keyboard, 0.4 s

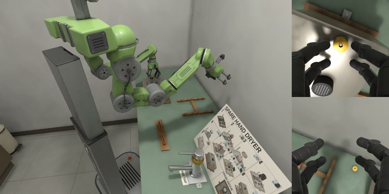R 415 489 837, 62 71 33, 47 0 -88, 54, tips 18 -35 147, 18 35 146, -18 35 146, -18 -35 147. L 15 677 1262, -1 100 0, 91 1 42, 34, tips 19 25 146, 18 -25 146, -18 -25 146, -18 26 147. Base. Camera 807, -5 58 82, 100 8 0

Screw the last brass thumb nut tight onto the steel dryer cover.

L> r26 e1
